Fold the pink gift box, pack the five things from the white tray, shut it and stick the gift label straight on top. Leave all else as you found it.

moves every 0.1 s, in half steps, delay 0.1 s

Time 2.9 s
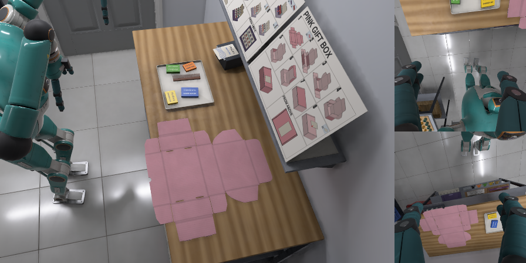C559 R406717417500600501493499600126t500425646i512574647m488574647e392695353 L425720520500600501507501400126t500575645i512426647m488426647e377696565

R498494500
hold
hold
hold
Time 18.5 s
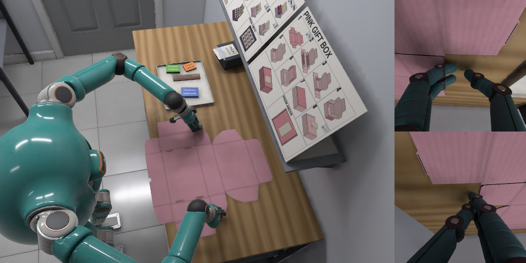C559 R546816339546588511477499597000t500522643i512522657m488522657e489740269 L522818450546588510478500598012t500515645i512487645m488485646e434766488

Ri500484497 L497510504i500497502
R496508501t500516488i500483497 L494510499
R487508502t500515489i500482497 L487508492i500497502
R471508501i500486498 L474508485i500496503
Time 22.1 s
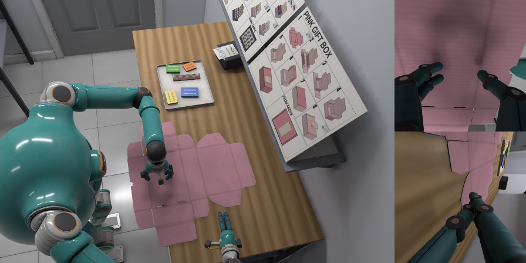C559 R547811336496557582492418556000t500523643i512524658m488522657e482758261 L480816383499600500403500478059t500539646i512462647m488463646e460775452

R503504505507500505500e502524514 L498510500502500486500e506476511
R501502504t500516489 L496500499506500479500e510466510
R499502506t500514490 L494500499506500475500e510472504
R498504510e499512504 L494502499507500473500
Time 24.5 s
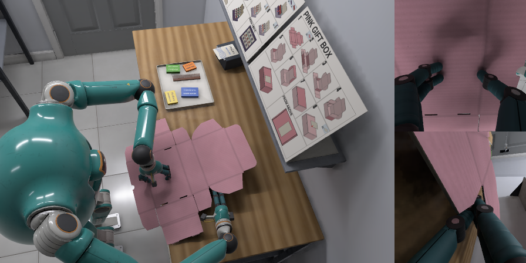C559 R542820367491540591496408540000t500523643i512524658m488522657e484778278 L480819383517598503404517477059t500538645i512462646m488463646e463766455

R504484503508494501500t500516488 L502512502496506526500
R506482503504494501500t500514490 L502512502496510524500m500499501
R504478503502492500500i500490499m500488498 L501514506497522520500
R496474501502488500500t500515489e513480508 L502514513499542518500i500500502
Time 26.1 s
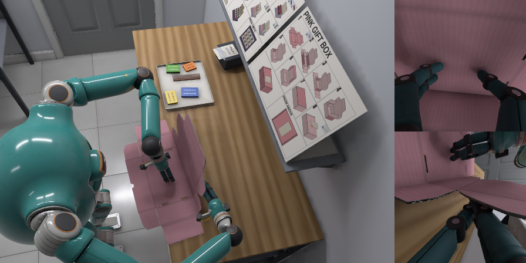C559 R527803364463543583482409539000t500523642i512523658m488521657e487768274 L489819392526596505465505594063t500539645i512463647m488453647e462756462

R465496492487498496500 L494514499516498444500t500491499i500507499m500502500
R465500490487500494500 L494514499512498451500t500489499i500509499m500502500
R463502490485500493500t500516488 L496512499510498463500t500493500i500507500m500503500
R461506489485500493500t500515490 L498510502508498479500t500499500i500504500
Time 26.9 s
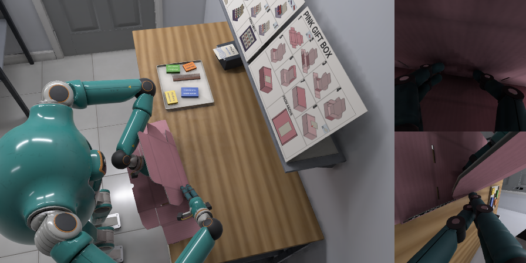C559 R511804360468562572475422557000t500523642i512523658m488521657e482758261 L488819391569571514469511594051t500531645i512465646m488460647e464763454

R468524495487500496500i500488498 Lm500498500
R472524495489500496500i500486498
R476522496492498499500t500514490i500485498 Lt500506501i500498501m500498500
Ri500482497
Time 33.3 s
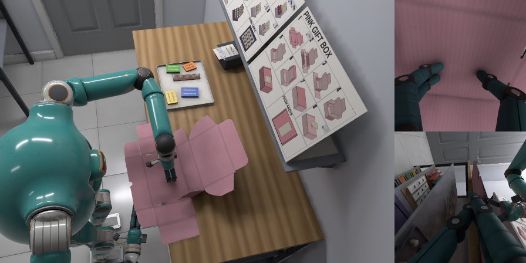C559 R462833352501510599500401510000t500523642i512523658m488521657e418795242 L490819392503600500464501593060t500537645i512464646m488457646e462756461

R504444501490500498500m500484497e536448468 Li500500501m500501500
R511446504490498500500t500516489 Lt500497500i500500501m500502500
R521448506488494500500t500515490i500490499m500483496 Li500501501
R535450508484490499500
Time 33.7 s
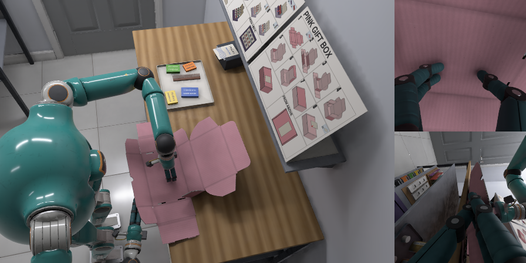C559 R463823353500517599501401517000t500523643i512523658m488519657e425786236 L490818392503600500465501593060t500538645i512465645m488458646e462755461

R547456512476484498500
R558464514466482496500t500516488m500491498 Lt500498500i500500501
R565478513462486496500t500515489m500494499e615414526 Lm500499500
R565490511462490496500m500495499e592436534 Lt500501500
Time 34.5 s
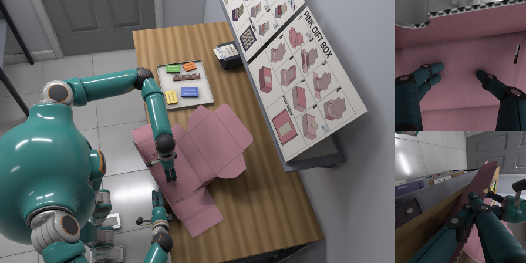C559 R484813357486555582491417555000t500523642i512523658m488520657e464759243 L490819392503600500464501593058t500537645i512465646m488458646e462756461

R484504497514502502500t500513491 Lt500501500
R457500489528504505500t500514490
R437498479532508505500
R432508470526512504500
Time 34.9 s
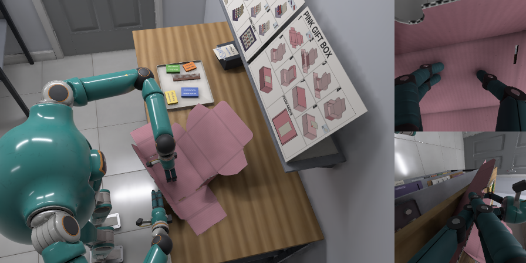C559 R481813357486549586493413548000t500524642i512523658m488521657e460762240 L490819392503600500464501593059t500537645i512464646m488458646e462756461

R442528458514512500500
R461538447504508499500e430500470
R486528441496500499500e455482478
R509516437488488500500e486468487
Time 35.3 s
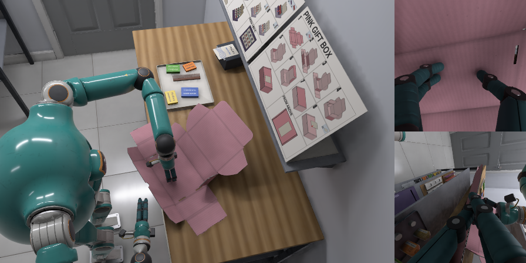C559 R469818347493538592497407538000t500524642i512523658m488521657e442766232 L490819392503600500464501593059t500537645i512464646m488458646e462756461

R528506430480474499500e519454497
R535500439480474497500e530456503
R520498469488486498500
R503500492
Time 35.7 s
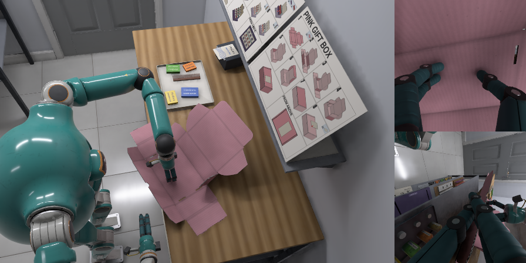C559 R473819333481549585489413547000t500524642i512523658m488521657e443757230 L490819392503600500464501593059t500538645i512464646m488458646e462756461

hold
R502500500
R522492488497484493500
R565474463493452481500
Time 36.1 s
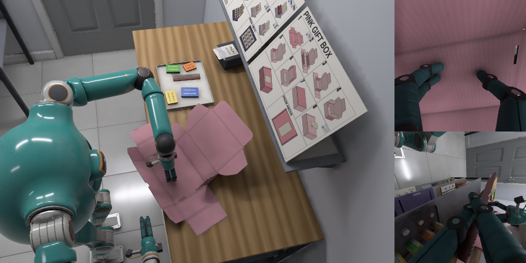C559 R473819332480550584488413549000t500524642i512523658m488521657e443756231 L490819392503600500464501593059t500538645i512464646m488458646e462756461

R598460448491430472500
R607456454487428467500
R603458467485438467500
R596464484484456473500e585500561 Lt500499500
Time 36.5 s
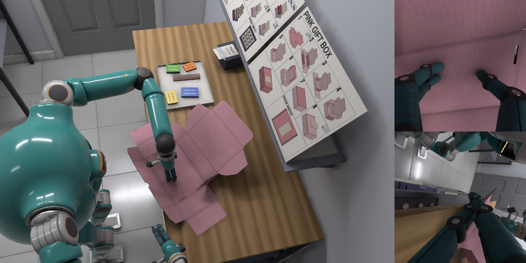C559 R491812322457561566452422541000t500524642i512523658m488521657e458760239 L490819392503600500464501593060t500538645i512465646m488458646e462756461

R591472501486474477500e571494557 L498504502
R588474521488488474500e556494550 L498496502
R582476541493498468500e543492542 L498488502
R580478554498504463500e533492534 L498486502t500502500i500499500m500505500
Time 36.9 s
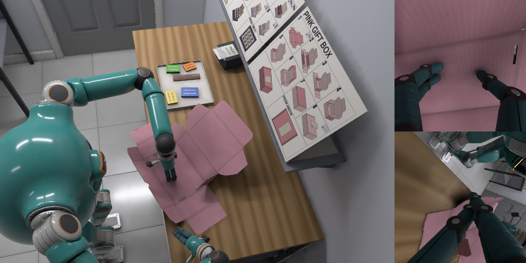C559 R511805322457576549430438535000t500524642i512523658m488521657e473760251 L490819392503600500464501593059t500537645i512464646m488458646e462756461

R576480564501508460500 L498490512500496500500i500499500
R570482565501512458500 L499494532500488500500
R564486564499514459500 L497498554500482500500
R561492559494520464500 L495500574500476500500
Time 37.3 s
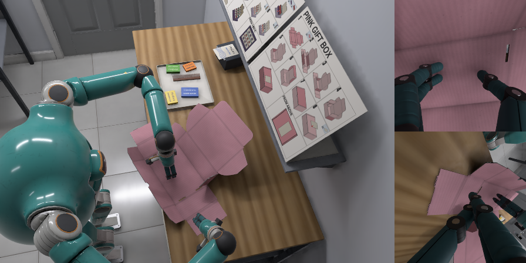C559 R528801335483585550417461539000t500524642i512523658m488521657e480759258 L490816395503600501461501592059t500539645i512463647m488462646e461754464

R556502554489530472500 L493500586500472500500
R554512552486548475500 L489500589502472500500
R548522551484562477500 L485498585502472500500
R541530548485568479500 L486500571500476502500
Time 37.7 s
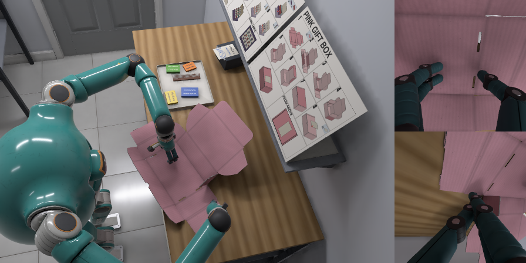C559 R542801347514589543422483561000t500524642i512523658m488521657e485758265 L488816413503600501443501582059t500539645i512463647m488462646e451753478

R535534543489566482500 L491502553500482502500
R526536535492552486500 L495506528500490500500
R518536523495534493500 L498508510
R510538514498518498500 L499514504
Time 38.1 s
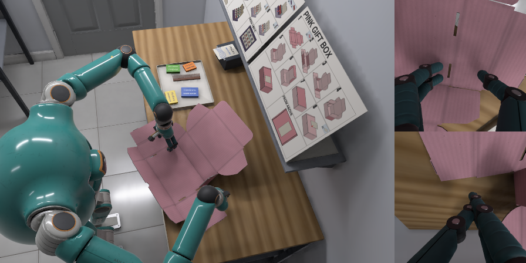C559 R550808356541589521456498590000t500524642i512523658m488521657e490762277 L486817425502600501432501574059t500539645i512463647m488462646e443751486

R505538507 L500516500
R503540505 L500510498
R502536502 L500504500
R500520502
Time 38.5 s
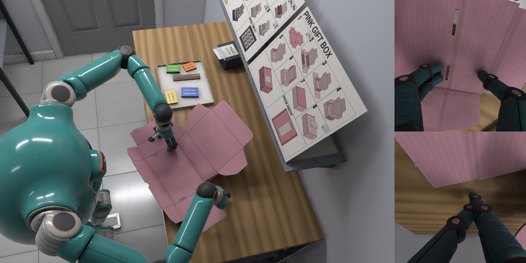C559 R552816358543588517464500593000t500524642i512523658m488521657e491766282 L486819425502600501432501574059t500539645i512463646m488462646e443753486

Ri500488498
Ri500486498 Li500499500
Ri500485497
R497516495i500487498
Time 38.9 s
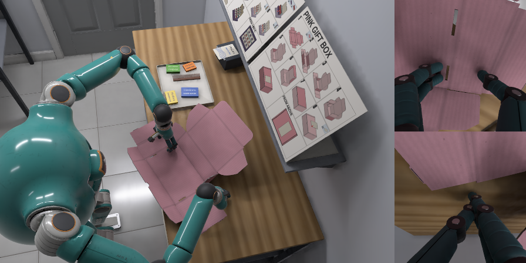C559 R552817359544588519463499593000t500524642i512522658m488521657e491767282 L486819425503600501432501573059t500539645i512463646m488462646e442753486

R485514491i500483497 Li500499501
R471512483i500479495
R461512477496500501500i500478495 L502502500502502500500
R458510472496502501500i500477494e489496468 L502502500502506500500e505492497
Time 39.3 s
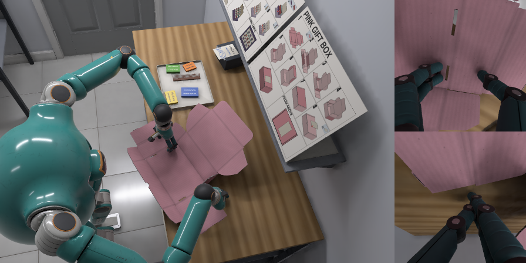C559 R550817358544588519464498593000t500524642i512521657m488521657e490767279 L486819425502600501432501574059t500539645i512463646m488462646e442753486

R455510466496504501500i500475493 L502502502502514500500
R450510461496508501500i500476494 L502502502502520500500
R444510458495510503500i500476494 L504502503502522500500
R440510459497508504500i500475493 L504504503500524500500
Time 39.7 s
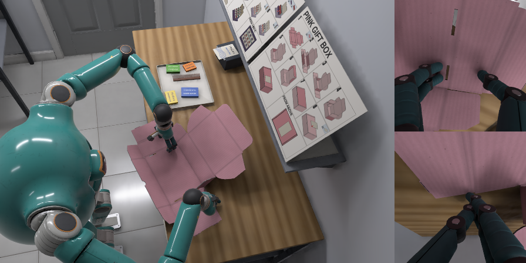C559 R540817351545588517467499594000t500524642i512518657m488521657e486767272 L486819426503600501439501580059t500539645i512462647m488462646e443751486

R440510461498508502500i500474493 L504504503500524500500
R439510465498508502500i500473492 L502502502502522502500
R444510472495508503500i500472492 L502502502502518502500
R451510477495506503500i500471492 L502504500500516500500
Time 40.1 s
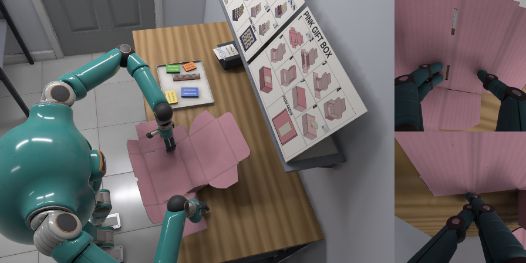C559 R528817344546587514473499596000t500524642i512517657m488521657e481766263 L487819426503600501454501589059t500539645i512462647m488462646e442751486

R459510481497506504500i500471491 L502504500500514500500
R468510484i500470491 L502502500502512500500
R481510491i500472492 L502502500
Ri500471491
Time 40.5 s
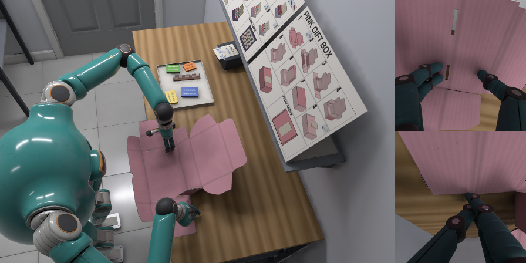C559 R520817340547588512478499597000t500523642i512516657m488521657e479766260 L487819426503600500464501593060t500539645i512462647m488462646e442751486

Ri500470491
Ri500469490
R494502497i500468489 L500500500
R494482497i500466489 L500492500
R497462495t500516489i500477494 L502484500
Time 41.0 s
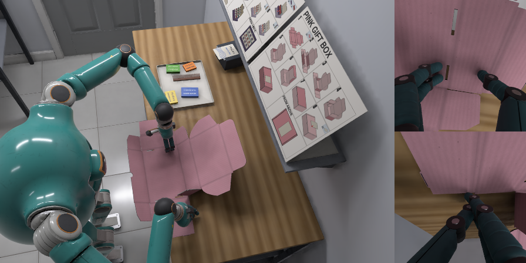C559 R519817340545588511478499597000t500523642i512515656m488521657e479766259 L487819427502600500465500593060t500539645i512462647m488462646e442751486

R498458498t500514490i500490498 L503484496i500501500
R494470497502494502500i500493499 L501492484
R486478489508486503500i500494499 L501498460
R475482481513476506500t500514490i500494499 L503500436
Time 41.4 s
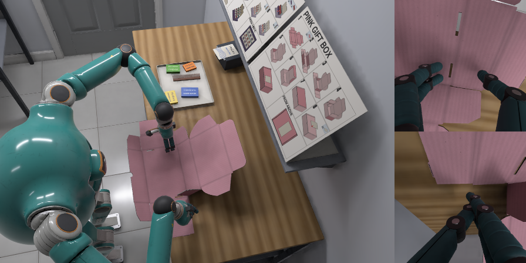C559 R518808339544589514474498597000t500524642i512519657m488521657e479762258 L487816424503600501464500593060t500539645i512462647m488462646e443750485

R464484473516468511500i500494499 L504500416
R456486470520462514500i500494499 L504498407500498500500
R452488469526460517500i500490498 L503500411e552508436
R450492471528462517500i500489498 L502502427
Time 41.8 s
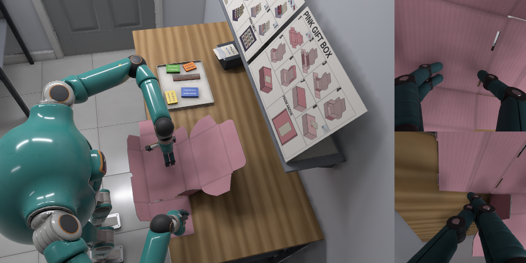C559 R509805334531588535452482586000t500524642i512520657m488522657e468752244 L488816406503600501464500593060t500539645i512462647m488462646e454753474

R450496473527468519500 L502504452
R447502477527474521500 L500506476
R443506480526484525500 L499512492
R432512482525496533500 L500520498
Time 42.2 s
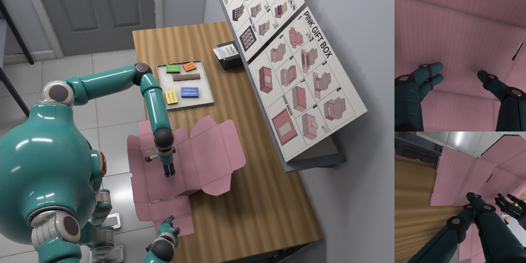C559 R497804329509581557439459568000t500524642i512519657m488522657e454739235 L488817396503600501464500593060t500539645i512462647m488462646e460754465

R416518479523504541500 L500524500
R406520478524510547500 L500524500
R404524479524516551500
R414524483522518546500
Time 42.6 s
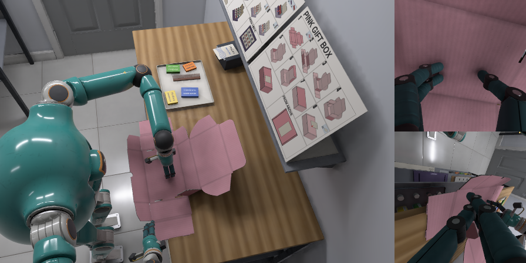C559 R478808324489569571460431561000t500524642i512519657m488522657e445730232 L489819396503600500464501593059t500539645i512464646m488463646e460756465

R443516490517512529500 Li500498501
R468510495511508516500 Lt500499501
R478510496510506512500 Li500497501m500499501
R478510498510506512500
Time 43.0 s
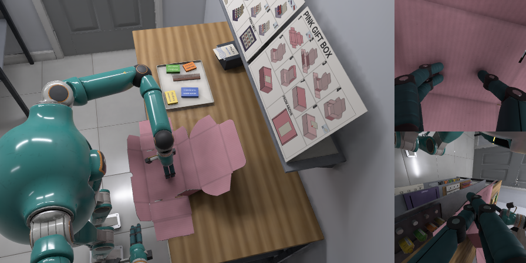C559 R466812322483557580481418554000t500524642i512519657m488522657e443727232 L489819396503600500464501593059t500539645i512464646m488463646e460756465

R476510500508504512500e482526489 Li500497502
R475512502510506510500e463546479
R467528515523514510500e430600468
R457544535533520508500e402654471 Li500496502
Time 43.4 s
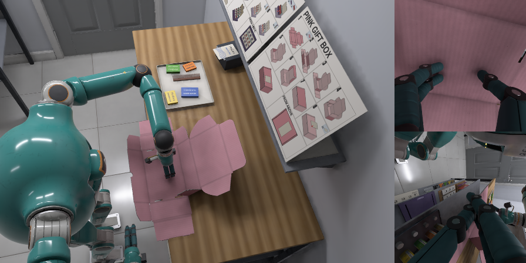C559 R460814322483548586490412547000t500524642i512519657m488522657e438733229 L489819396503600500464501593059t500539645i512463646m488462647e460756465

R459550562536524504500e395674494
R467548586534524502500
R484534595526520500500e443640539
R500520595516516501500e474610544 Li500495502
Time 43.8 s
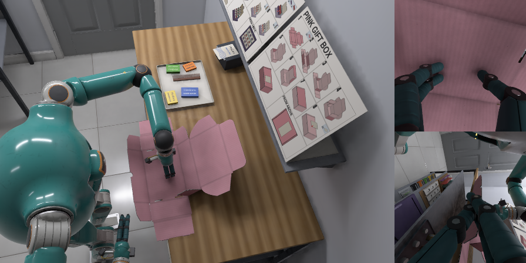C559 R452825338498523597500403523000t500524642i512519657m488522657e417768227 L489819396503600500464501593059t500539646i512464646m488463647e460756465

R516510586510512500500e507580540 Li500495501
R524506571508510499500e524560535
R526500547e530536525 Li500494501
R525490529502502500500e532514512
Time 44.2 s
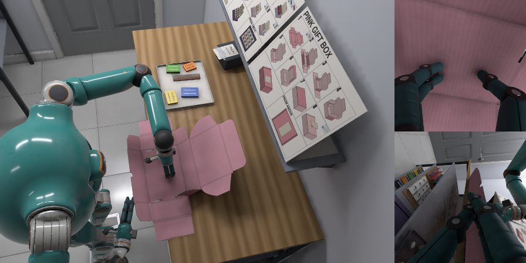C559 R455826355506515599501401515000t500524642i512519657m488522657e416788237 L489819396503600500464501593059t500539645i512463646m488462647e460756465

R520472514498500502500e543484495
R519456505492498501500m500491499
R528450505486494500500m500490499
R537454506484488501500m500491499 Li500494501
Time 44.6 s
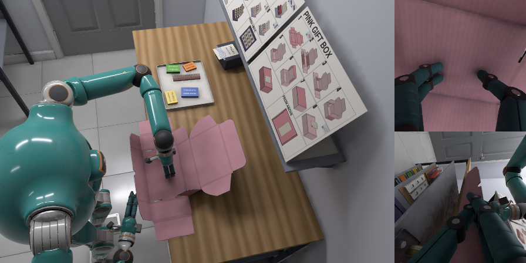C559 R460819358505518598501402518000t500524642i512519657m488521657e426786236 L489819396503600500464501593059t500539646i512463646m488462647e460756465

R543464507480486501500m500492499 Li500493501
R545472508476486500500e611412515
R547478508474486500500e599412523 Lt500500501
R551486511472490499500e588420531
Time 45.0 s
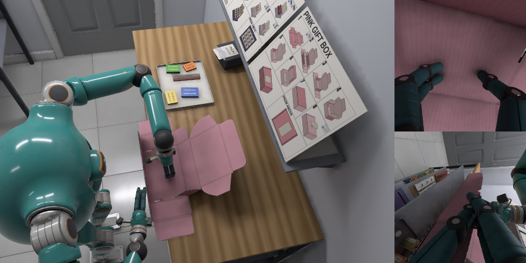C559 R468812360495534594498406534000t500524642i512519657m488521657e450768236 L489819396503600500464501593059t500538645i512463646m488462647e460756465

R555494510470494497500e573434535
R555506510470496497500 Li500493502
R555516510474496498500 Lt500501500
R541514507482498499500
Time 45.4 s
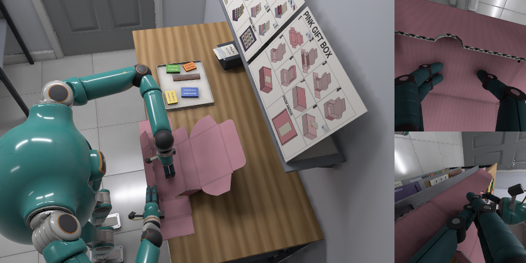C559 R478812362491553584494415553000t500524642i512519657m488522657e467753244 L489819396503600500464501593059t500538646i512463646m488462647e460756465

R520510503
R490504498508502501500
R465498492526504502500 Lt500501500i500492501
R446498485530506503500
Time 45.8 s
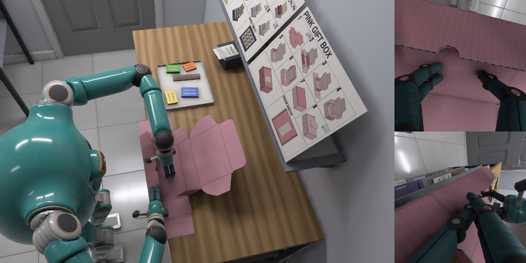C559 R479812362491553585494415552000t500524642i512519657m488522657e469753246 L489819396503600500464502593059t500538645i512463647m488462647e460756465

R435502479526508502500m500491499 Lt500502500
R438516471518510501500
R446536458508512501500 Lm500500499
R466536448m500492499 Lt500502501i500491502
